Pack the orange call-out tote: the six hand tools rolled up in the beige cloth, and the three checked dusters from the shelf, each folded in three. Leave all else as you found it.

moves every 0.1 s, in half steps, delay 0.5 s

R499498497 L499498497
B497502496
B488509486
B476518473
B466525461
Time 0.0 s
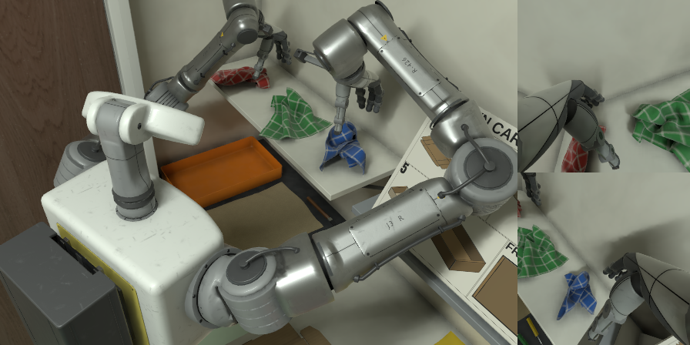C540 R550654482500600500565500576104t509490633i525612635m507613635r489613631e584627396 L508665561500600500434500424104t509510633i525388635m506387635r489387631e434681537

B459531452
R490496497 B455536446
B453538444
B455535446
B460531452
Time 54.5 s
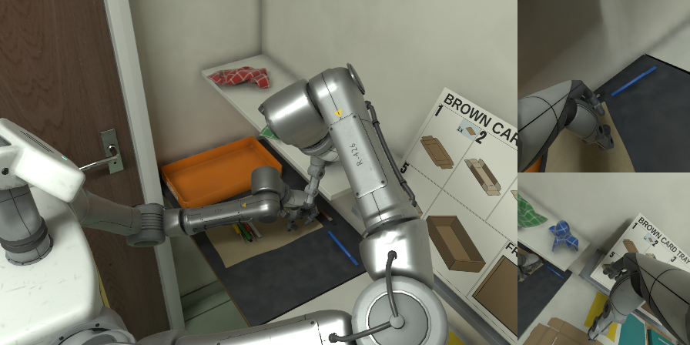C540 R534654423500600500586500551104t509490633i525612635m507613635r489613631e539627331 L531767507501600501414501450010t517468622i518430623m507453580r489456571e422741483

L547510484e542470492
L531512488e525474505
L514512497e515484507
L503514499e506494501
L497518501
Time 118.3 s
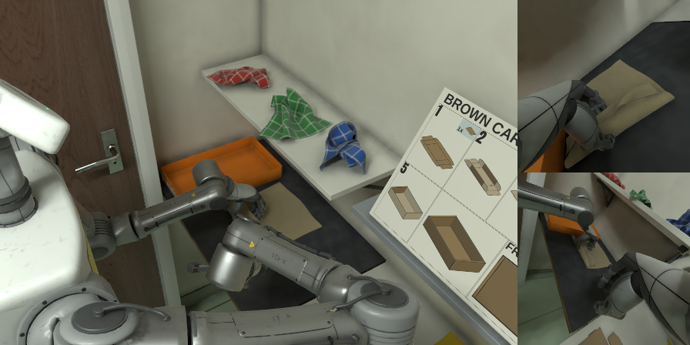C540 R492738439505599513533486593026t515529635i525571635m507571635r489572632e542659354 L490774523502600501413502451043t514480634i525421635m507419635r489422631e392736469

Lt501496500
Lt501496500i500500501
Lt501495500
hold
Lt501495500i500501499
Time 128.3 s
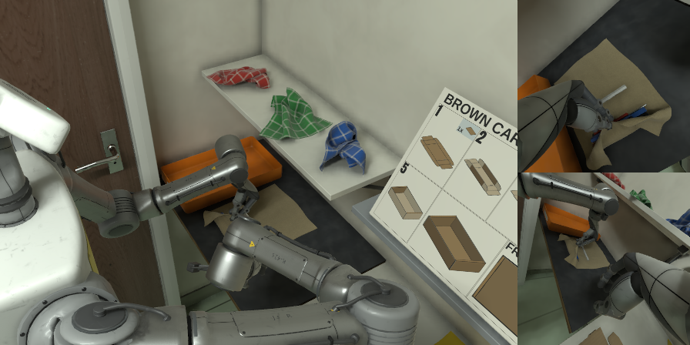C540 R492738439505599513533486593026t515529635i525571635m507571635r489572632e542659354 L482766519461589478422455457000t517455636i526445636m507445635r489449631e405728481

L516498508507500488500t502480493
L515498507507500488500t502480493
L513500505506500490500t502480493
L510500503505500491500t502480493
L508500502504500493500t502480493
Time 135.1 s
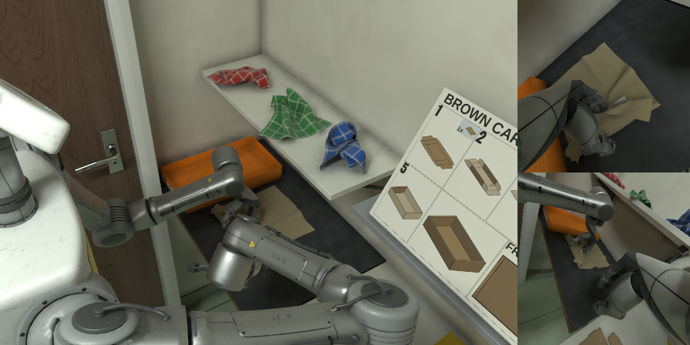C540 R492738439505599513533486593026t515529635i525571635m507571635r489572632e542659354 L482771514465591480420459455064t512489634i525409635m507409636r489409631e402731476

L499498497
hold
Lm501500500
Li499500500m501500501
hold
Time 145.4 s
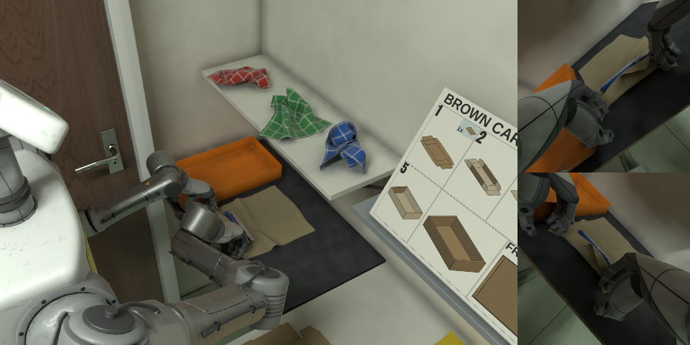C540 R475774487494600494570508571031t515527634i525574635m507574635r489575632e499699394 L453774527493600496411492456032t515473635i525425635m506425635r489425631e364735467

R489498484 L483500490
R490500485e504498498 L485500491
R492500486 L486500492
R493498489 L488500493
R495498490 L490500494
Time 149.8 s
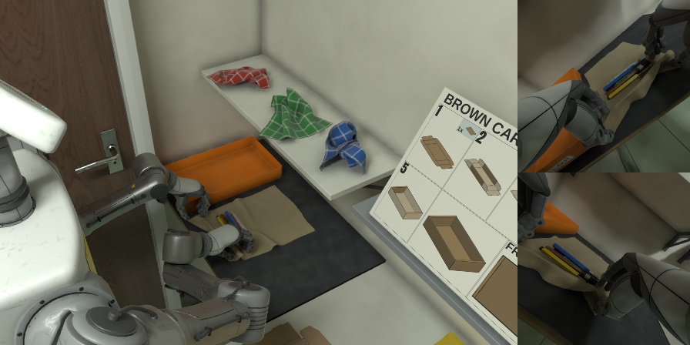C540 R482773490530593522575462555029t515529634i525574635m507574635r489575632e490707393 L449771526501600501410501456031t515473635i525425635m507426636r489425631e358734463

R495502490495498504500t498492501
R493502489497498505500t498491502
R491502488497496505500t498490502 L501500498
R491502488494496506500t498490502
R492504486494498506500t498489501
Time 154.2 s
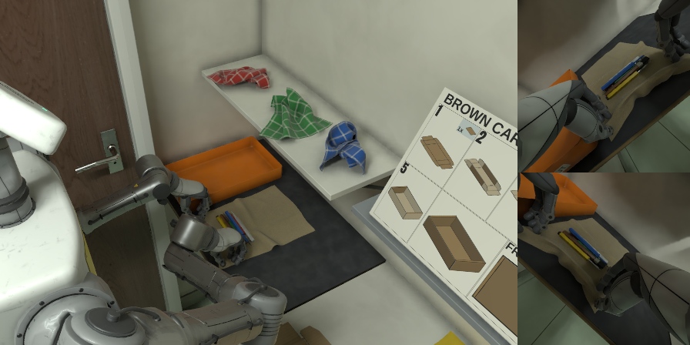C540 R476775484502600502576497565011t516536635i524562636m507564636r489561632e497705390 L451774528502600501408502461010t516465636i525439636m506438636r489437632e358734465

Rt500502499m500495500 Lt501491498i499501500m500501499
R501502498t501509498m500499499 Lt501488497i499503499m500501499
Rt502514496i498495498m499499498 Lt501490497r500501500
Rt502514496 Lt500493498i499504498
R501502498t501512496i498493498m500498499 L501500498t500494499i499504499
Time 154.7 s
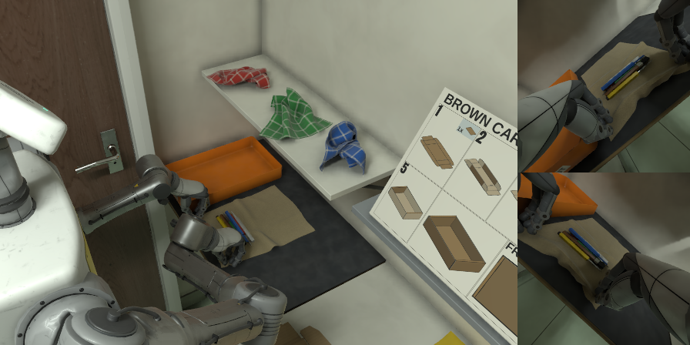C540 R476775484502600502576497565000t517542635i525555636m507555636r489552631e497705390 L451774528502600501408502461001t516465635i525448635m507446635r489446632e358734466

R503500499t501512496 Lt500494499
R504500500t501511496 L503500499e509504496
Rt501510497 Lt500494498i499505498m500502500
R502500501t501510497 L504500500t500493498
R502500501t501510497 Lt500493498
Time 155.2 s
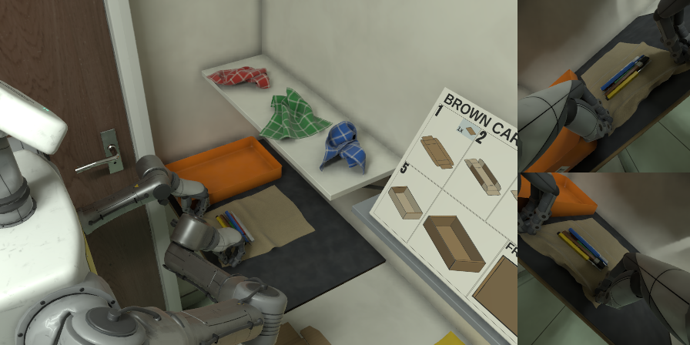C540 R476775484502600502576497565000t517544635i525556636m506553634r489551631e497705390 L451775528503600501408503461000t517458633i524449635m507447634r489449631e358734465

Rt501511497 Lt500493498
R503500499t501511497 L501500498t500494498
Rt501511497 Lt500493498
Rt501511496 Lt500493498
Rt501511496i499494498
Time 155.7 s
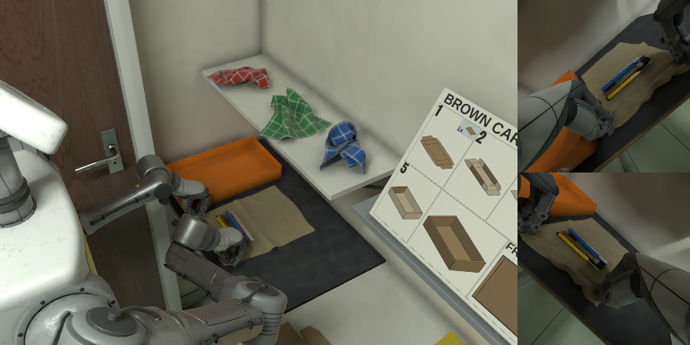C540 R477775485502600502576497565000t518545635i525554636m507553634r489551631e497705390 L452775528503600501408503461000t517458634i525448635m507447635r489449631e360734465

Rt501511496
Rt501511497
Rt501510497
Rt501510497
Rt501510496m500498499
Rt501510496
Rt501510497
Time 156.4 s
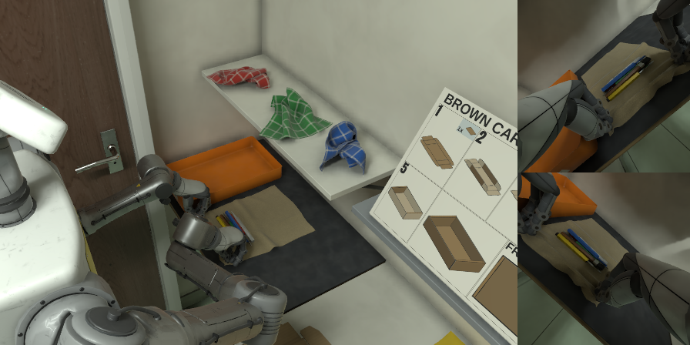C540 R477775485502600502576497565000t518546635i526554636m507553634r489551631e497705390 L452775528503600501408503461000t517458634i525448635m507448635r489449631e360734465

Rt501510497
Rt501510497m499498500
Rt501510497
Rt501510497
Rt501510496i498493497
Rt501510496
R501498498t501510496 L501498498
R501492498t501510497 L501494498
R501488498t501510497e507486509 L501488498t500493498
R498484499t501510497e512478512 L501484498t500493498
R498482499t501509497e511476513 L501482498t500493498
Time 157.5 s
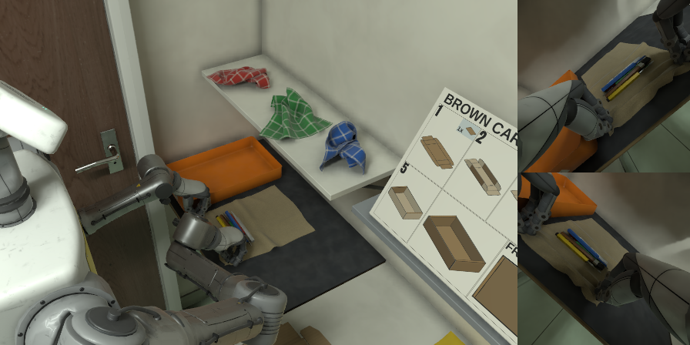C540 R478775485502600502576497565000t518547635i526554636m506552635r489551631e497705390 L452775528503600501408503461000t517458634i525448635m507448635r489449631e360734465

R501482498t501509497e510478511 L501482498t500493498
R501484498t501509497e508482510 L500484500t500493498m500502499
R499488497t501509497 L500488500t500493498
R501492498t500499500i498499499m501502500r500504500 L499490497t500493498i498506498
L499494497t500493498i499502499m499500500r500496500
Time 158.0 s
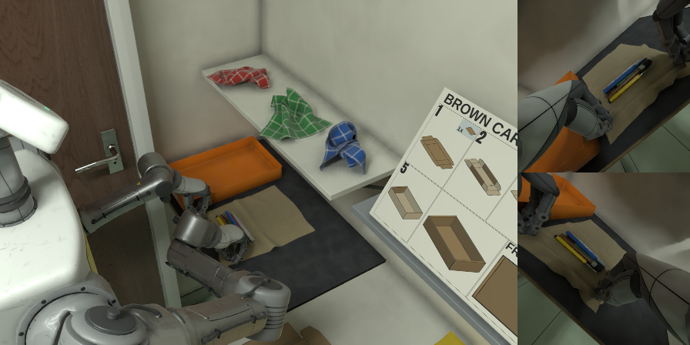C540 R478772485502600502576497565000t518547635i526555636m506552635r489551631e500701391 L453772529503600501408503461000t517457634i525448635m507448635r489449631e360734466

Lt500493497m499500499
Rt500502499i499497499m500501500 Lt500493497i499503498
Lt500498499i499501499m500499500
Rt500503499 Lt500499500
Ri499496499
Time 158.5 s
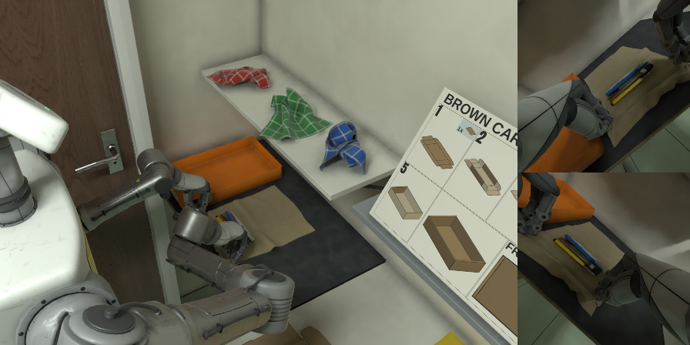C540 R478770485502600502576497565000t518546635i526556636m506553635r489553631e501699392 L453770529503600501408503461000t517457634i525447635m507448635r489449631e360734467

hold
Rt500502499i500497499
Rt500501499
hold
Rt501503499i499497499m500499500
Ri499497499
Ri499498499m500501500r500501500 Lm500499500r500499500
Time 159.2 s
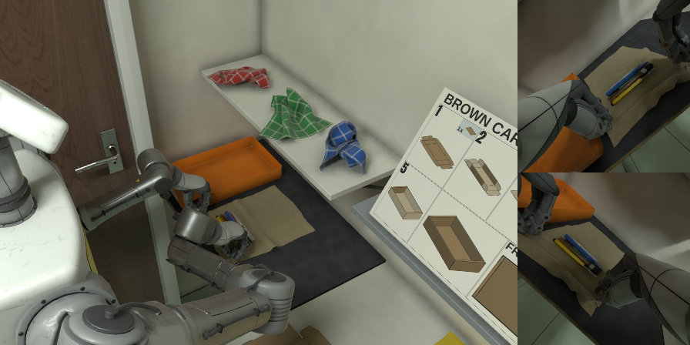C540 R478770485502600502576497565000t518546634i526556636m507554635r489555631e501699392 L453770529503600501408503461000t517457634i524445635m506447635r489445631e360734467

R497498498502500497500t499496500i500504500m500507501r500507501 L499498497501498503500t499504500i501495501m501493501r500493501
R497500498506500494500t498485500i500513501m500514501r500515501 L499498495501496503500t498512501i501487502m501484501r500488500
R495500497507500492500t497480500i501515500m500518501r500518500 L500498493498496503500t497515501i501482501m500487500r500484500
R495500497508500491500i500514500m500514500r500512499 L498500492498496503500t498512500i500484500m500486500r500490499
R492502498508500491500i499508499r500506500 L499500495498496503500i499492499r500492500
R494502499508500491500t500498500i499503499r500502500 L499500495498496503500m500495500
R495502497507500492500 L499500495498496503500
R498504496506500494500 L500500496500498504500
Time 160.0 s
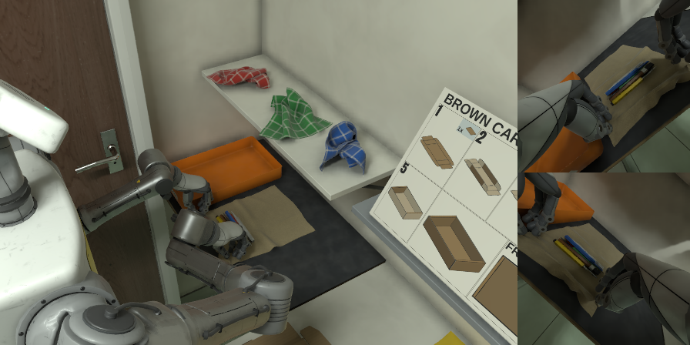C540 R478770485505600504576493564010t516538634i526564636m507563635r489566632e501699392 L453770528501600501409501459011t516464634i525437637m507436636r489436631e361734466

R499506497505500496500 L501504498499500506500
R499506497 L501506498497500505500
R500508496502500497500 L499510497498500503500
R502508497 L499512497498500503500
R501508498 L499510497498500503500
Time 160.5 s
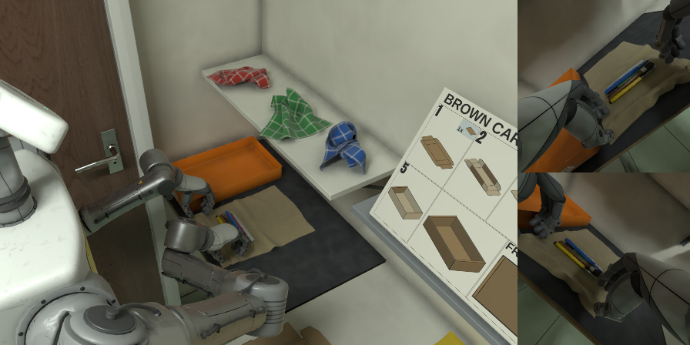C540 R477771486514598511575483564031t515527634i525574635m507574635r489575631e498702392 L452771527497600499410497456031t515473634i524426636m507426635r489426631e362735466

R499506497503500499500 L501506498
R499504497 L500504500501500503500
L499502497
R499504497 L498502496
R498504496 Li501499500
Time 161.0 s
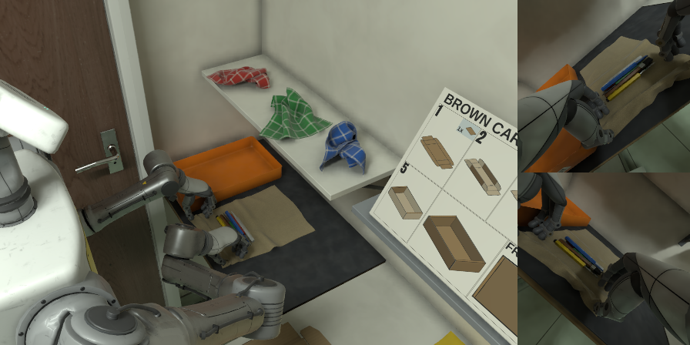C540 R477773486516598513575480563031t515527634i525574635m507574635r489575631e497703392 L452774527493600496411492456031t515473634i524426636m507426635r489426631e364734467

R494504494t500499501 L495502497
R492504493500500500500 L494502494
R492502490499500502500e499498502 L491502492500498500500
R492502490t499495501e501496503 L491502492i500501500
R492502490499500502500t499493501 L491502492
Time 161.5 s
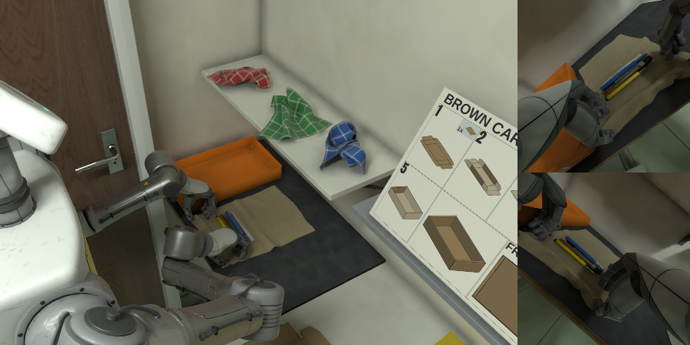C540 R477774485516598514575479563030t515528634i525574635m507574635r489575631e497704391 L452774527492600497411492456031t515473634i524426636m507426635r489426631e364734468

R490502489t499492501 L491502492
R490502489497500501500t498492501 L489502491499498502500i500502499
R492504490496500502500t498491501 L491502492i499503499
R493504491498500503500 L492502493
R495502492497500505500t498491502 L494500494
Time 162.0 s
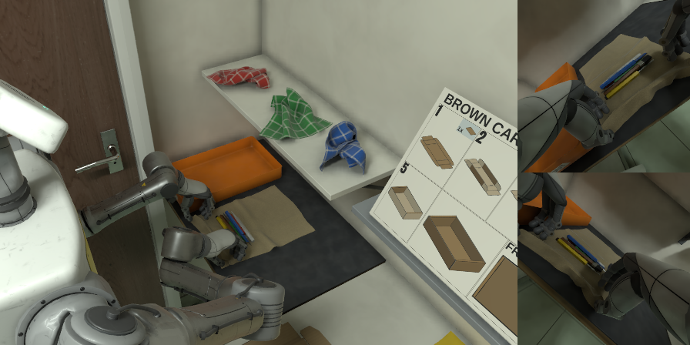C540 R475774484515598513575480563027t515531634i525574635m507574635r489575631e497703391 L451774527493600497411492455032t515473634i525424636m507426635r489426631e363735466

R496502495494500506500t498490502 L494500494i500502500
R499502497493500508500
R499502497491500511500
R501502498486500515500t499492501 L497500498
R501502498485500517500 L495500497
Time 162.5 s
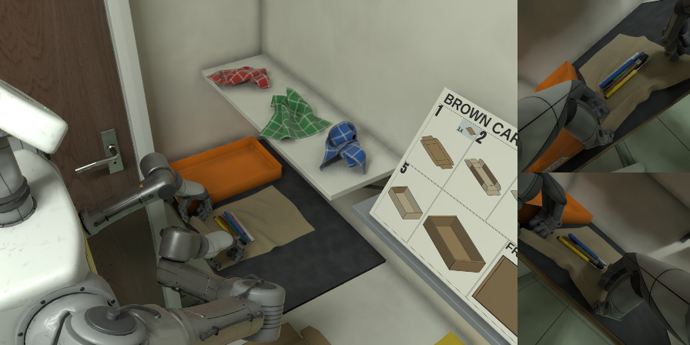C540 R473774482512599510575484564029t515529634i525574635m507574635r489575631e498704391 L449774525493600496411492454031t515473634i525426635m507426635r489426631e361735465

R501500498486500515500t499495500
R501498498490500513500t500497500 Li500500501
R500498500492500509500t501504499 L496502495
R499498497t501506499 L494502494
R496498495t501506499e501494505 L492502493
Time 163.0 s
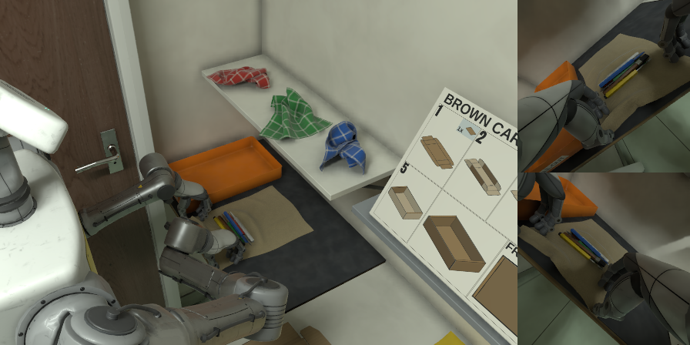C540 R473775482501600500576499565035t514523635i525574635m507574635r489575631e499702391 L449774525493600496411492454031t515473634i525427635m507425635r489426631e361735465

R494500494 L491502492
R492500493 L491502492
R489500491 L489502491499498502500i500501499
R489500491 L486504492
R487500490i499500501 L486502492i500502499
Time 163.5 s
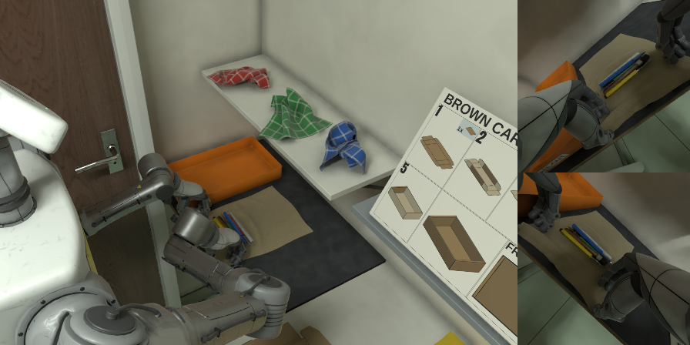C540 R473774482494600494576508564034t514524634i525574635m507574635r489575631e499701392 L448774525493600497411492454031t515473634i525425636m507425635r489426631e360735464

R487500490 L488502493
R489500491 L488502493
R492502490i500498500 L489502491i500503500
R493502491i500497499 L491502492500498500500
R494502494i500496499
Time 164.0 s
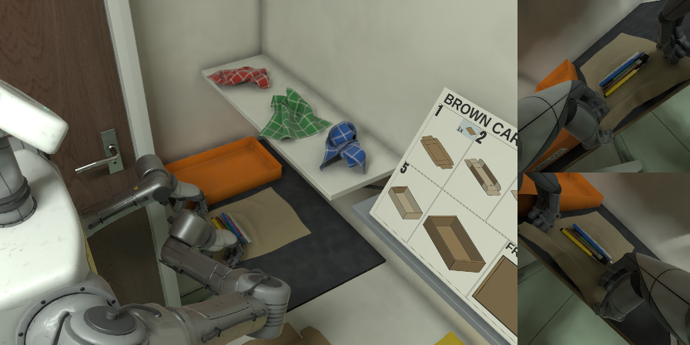C540 R471774480494600494576508564032t515527634i525575635m507575635r489575631e499701392 L446774523493600496412492454032t515473634i525424635m507426635r489426631e358735463

R496502495 L495502497
R498500496
hold
Ri500497500
hold
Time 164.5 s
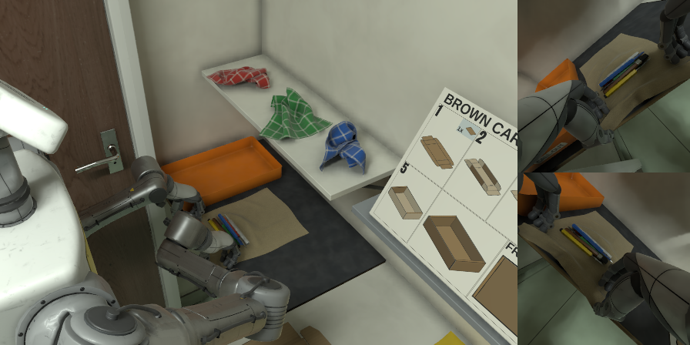C540 R469774479494600495576508564032t515527634i524575636m507574635r489575631e499702391 L444774522493600496412492453031t515473634i525426635m507426635r489426631e356735461

R498500496t500498500i501501500m500503500r500503500 L495502497t500503500i499499499m500497500r500497500
R496500495t499494500i501506499m500506500r500506500 L491502495t499506500i499495499m500493500r500493500
R494500494t499493500i500508499m500507500r500507500 L490500494t499507500i499492500m500491500r500493500
R492500493i500508500m500506500 L486500492i499493500m500492500r500495500
R492500493i500506500m500505500 L486500492i500494501m500493501
R492500493i500504500 L485502491
R491500492m500502501 L485502491500500500500m500499501
R491500492503500499500 L486502492i500502500
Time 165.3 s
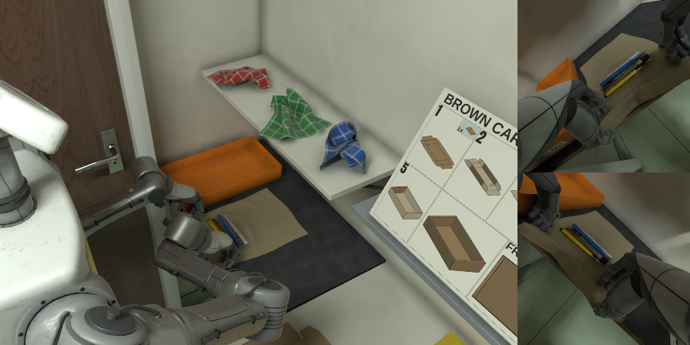C540 R468774479494600494576508564038t514523634i525577635m507578635r489579631e499703391 L443774522493600496412492453039t514477634i525422635m507422635r489421631e355735460

R491500492i500499501 L489502491500500500500i500504499m500503500
R492500493501500498500i500498501m500499500 L491502492501500498500
R493500496503500495500i500497500m500498500 L494502494503500495500i500503500m500505500
R492502498508500491500m500497500 L495502497506502490500
R489502498514500485500e490502505 L495504497509504485500m499505500
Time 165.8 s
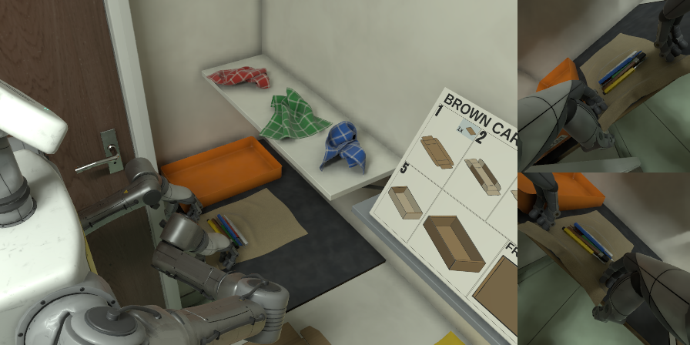C540 R467774477494600495576508564049t513520634i525585635m506584635r489583631e498703390 L440774520494600496412493453051t514480634i524413636m507413635r489418631e353734458

R489502498519500481500m500498500e485510502 L496504495511504478500
R491502499520500479500e475526492 L496504495514502473500
R492504498518500478500e467538485 L496502495514502473500m500502500
R493504496518500478500e465540481 L496504495513502475500m501500500
R493506496520500479500e467540478 L496504495513502475500m501499500
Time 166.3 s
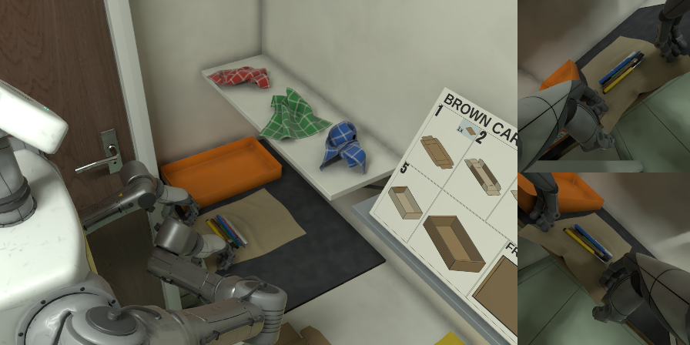C540 R465775477499600498576502565047t513519634i525582635m506584636r489583631e497705390 L439774520499600499412498453047t513481634i524418635m507416635r489418631e350734455

R496506495520500479500e467538478 L497504498514500473500m500498500
R499508495520500479500e465536477 L497506498514500473500
R499508495520500479500e464534478 L495508497513500475500m500499500
R498508496517500480500e466530479 L496506495511498478500
R499506497514500485500e469526481 L498506496509498482500
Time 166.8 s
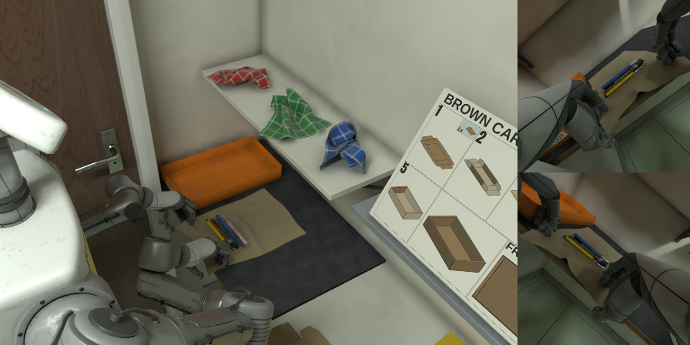C540 R463775477518597514574477563046t513519634i525582635m506582636r489583631e491711388 L439776519520597510413523457045t513481634i524419635m506420635r489417631e343734445

R502502497508500491500e480518483 L501502498506500490500
R504502498 L502500501
R508500502e493508491 L508498502501500498500
R511498504e493508491 L511498504
R513498505e495506492 L514496504
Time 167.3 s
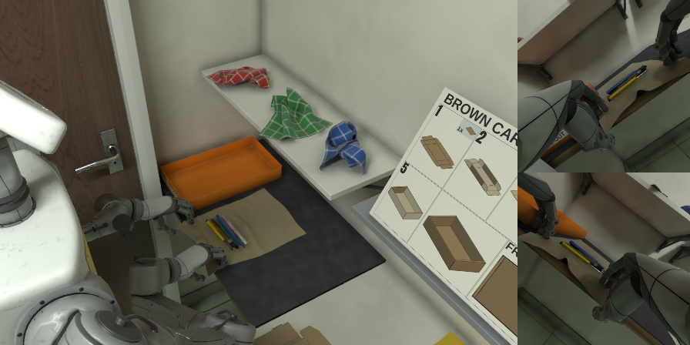C540 R463777478536588530567453557046t513519634i525582635m506582636r489583631e482721382 L439777520542589520421546461046t513481634i524419635m506418635r489417631e336731440

R515496507e499504495 L515496507
R513496505 L513496505
R508498502 L508498502
R503498499
hold
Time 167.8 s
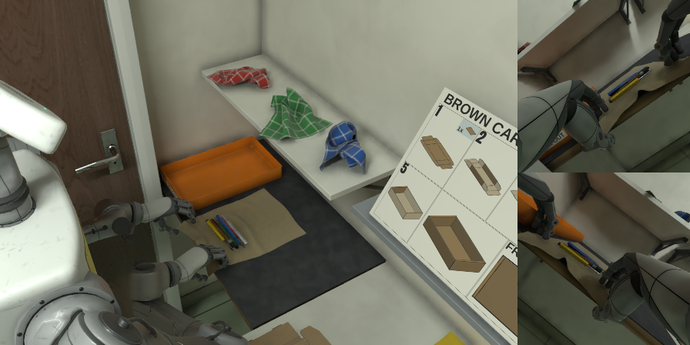C540 R465777479539586533565449556046t513519634i525582635m506582636r489583631e478724379 L441778521546586523423552462046t513481634i524419635m506418635r489417631e337731442

hold
R499496497t500501500m500499500r500499500 L501496498t500499500m500501500r500501500
R499496497t501504500i500497500m500495500r500496500 L503496499t501496500i500504500m500505500r500504500
R498494496t501505500i500496500m500495500r500495500 L503496499t501495500i500505500r500505500
R498494496t501505500i500496500m500495500r500495500 L502496501i500505500m500505500r500505500
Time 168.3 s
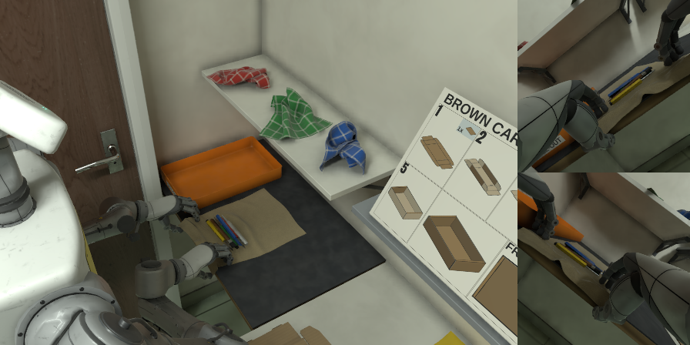C540 R468777480539586533565449556046t513519634i525582635m506582636r489583631e479725378 L443777522546586523423552462046t513481634i524419635m507418635r489417631e339732442

R498494496t501504500i500496500m500495500r500495500 L500494500t501496500i500505500m500505500r500505500
R498494496t501504500i500496500m500495500r500495500 L497494498t501496500i500505500m500505500r500505500
R497494493t501504500i500496500m500495500r500495500 L493492496i500505500m500505500r500505500
R497494493t501504500i500496500m500494500r500495500 L493492496t501496500i500505500m500505500r500505500
R497494493t501504500i500496500m500495500r500495500 L493492496t501496500i500505500m500505500r500505500
R496492495t501504500i500496500m500494500r500495500 L493492496i500505500m500505500r500505500
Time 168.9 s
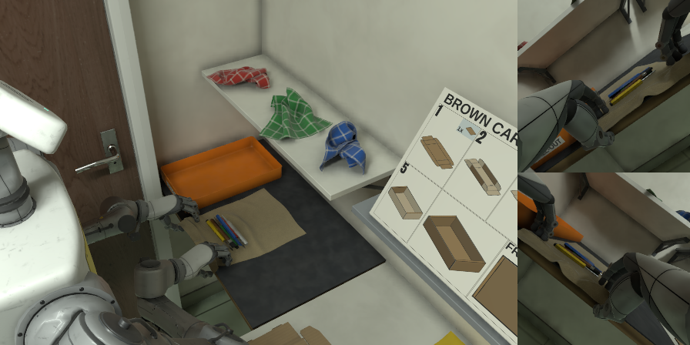C540 R468776480539586533565449556037t514524634i525578635m506576636r489578631e479725378 L444777523546586523423552462037t514476634i524423635m506423635r489422631e339732443

R496494495t501504500i500496500m500494500r500495500 L493492496t501496500i500505500m500506500r500505500
R499496495t501504500i500496500m500494499r500495500 L492492498t501496500i500505500m500506500r500505500
R500496496t501504500i500496500m500494499r500495500 L492494498t501496500i500505500m500506500r500505500
R499496497t501504500i500496500m500495500r500495500 Lt501496500i500505500m500506500r500505500
Rt501504500i500496500m500496500r500495500 Lt501496501i500506500m500506500r500505500
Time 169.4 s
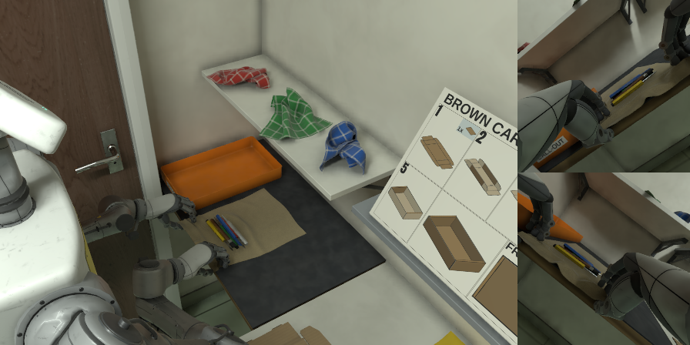C540 R467775479539586533565449556023t515530634i525571635m506567636r489569631e479725377 L442776522546586523423552462022t515470634i524432635m506432636r489431631e338731442

Rt501504500i500496500m500496500r500495500 L499498497t501496501i500506500m500506500r500505500
R499498497t501504500i500496500m500495500r500495500 Lt501495500i500506499m500506499r500505500
Rt501504500i500496500m500495500r500495500 Lt501493500i500506499m500505500r500505500
Rt501504500i500495500m500496500r500495500 Lt501493500i500505499r500506500
Rt501504500i500495500r500496500 Lt501493499
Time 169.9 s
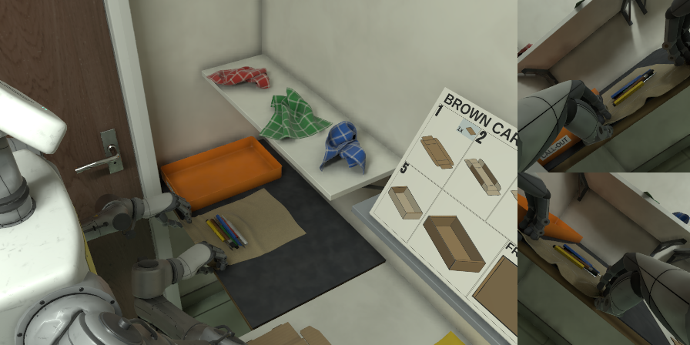C540 R467774478540586533565449556009t516536634i525565635m506558635r489561631e479725377 L441775522546586523423552462008t516464634i524440636m506441636r489439631e336731442

Rt501505500i500495500 Lt501494499i500502500m500503499
Rt501506500i500495500 Lt502489496i499505498m500505497
Rt501506500i500494499 Lt502483494i498507497m499506496
Rt501508499 Lt502479493i497509496m499507496
Rt501509497i498495498m500496498 Lt502479493
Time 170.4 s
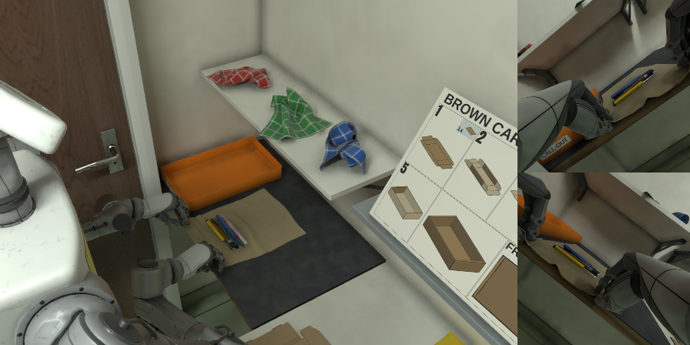C540 R467774478540586533565449556000t517541634i525559635m506553636r489554632e479725377 L441775522546586523423552462000t517460636i525446636m507447637r489446632e336731442

Rt502515495i497492497m500494497 Lt502479493
Rt502520493i496489496m499493497 Lt502479493
Rt502519493 Lt502479493
Rt502518494i497490496 Lt502479493
Rt502515495i498492497m500495497 Lt502479493i498508497
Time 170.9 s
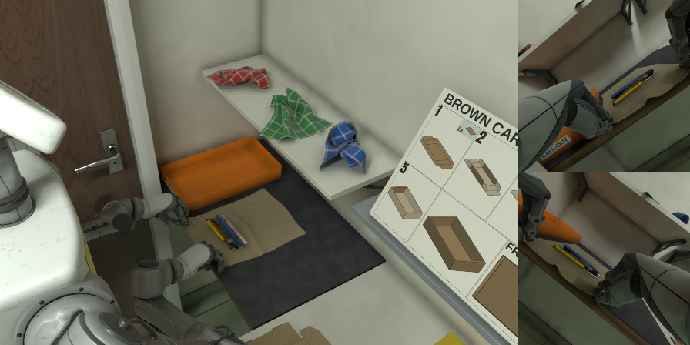C540 R466774478540586533565449556000t517543636i526555636m507554637r489552632e479725377 L441775522546586523423552462000t517460636i525449635m506447636r489449632e336731442

Rt501511496i499493497m500497498 Lt502479493
Rt501511496 Lt502480493
Rt501511497i498493498 Lt502480493
Rt501511497 Lt502480493
Rt501511497 Lt502480493
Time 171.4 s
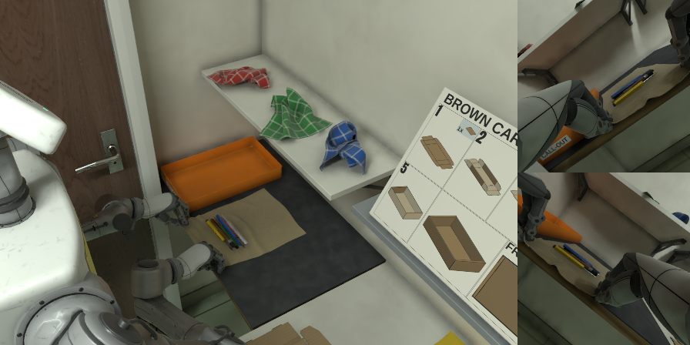C540 R466774478539586533565449556000t517544636i525555636m506552636r489552632e479725377 L441775522546586523423552462000t517460636i524448635m507447636r489449632e336731442

Rt501511497 Lt502480493
Rt501511497 Lt502480493
Rt501510497 Lt502480493
Lt502480493
Lt502480493
Lt502480493
Lt502480493
Lt502480493
Lt502480493
Lt502480493
Lt502480493
Lt502480493
Lt502480493
Lt502480493
Lt502480493
Lt502480493
Lt502480493
Lt502480493
Lt502480493
Lt502480493
Lt502480493
Lt502480493
R501496498 L501496498t502480493
R503492499499500502500 L503490499499500502500t502480493
R506486501498500503500 L504484500497500505500t502480493
R506480501497500505500t501510497 L506482501497500505500t502480493
R507480500497500505500t501511496 L508480502499500506500t502480493
R509478501494500506500t501511496 L508478502498500508500t502480493
R510478503494500506500t501511496 L508476502495500509500t502480493
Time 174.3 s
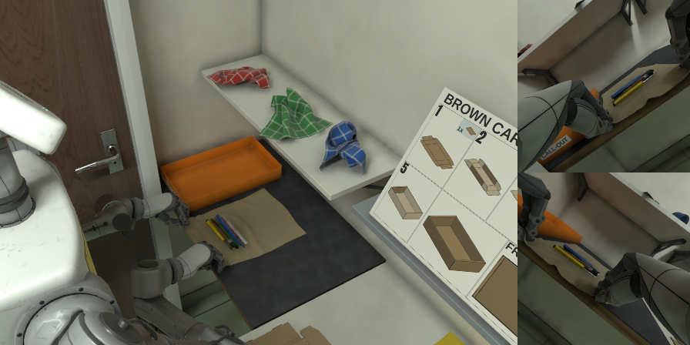C540 R466774478539586533565449556000t517544636i526555636m506552636r489552632e480725377 L441774522546586523423552462000t517459636i525448635m507447636r489449632e337731442

R511478504494500506500t501512496 L510478503495500509500t502480493
R513480505494500506500t501512496e518486509 L511480504497500510500t502480493
R516480505493500508500t501512496i498493497m500496498e525480513 L516480508497502510500t502480493
R519480507492500509500t501513496i498492497e530474516 L519480511496502511500t502480493e529506529
R523482509491500511500t502513496e534466521 L521480512495500513500t502480493
